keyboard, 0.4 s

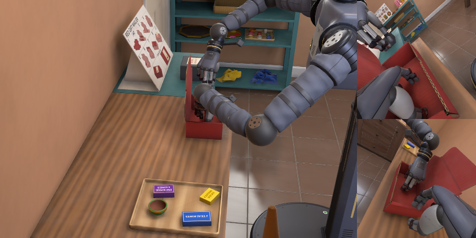R 132 857 1711, -2 100 -8, -41 -8 -91, 27, tips 15 26 125, 23 67 125, 7 68 125, -10 40 66, -22 39 60. L 115 947 1541, -1 100 1, -12 0 -99, 64, tips 15 -9 124, 23 -89 125, 6 -88 125, -10 -41 65, -21 -39 58. Base. Camera 1763, 0 51 86, 100 0 0

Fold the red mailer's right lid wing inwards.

R> a4 r3 w27 k18 q11 j6 L> z4
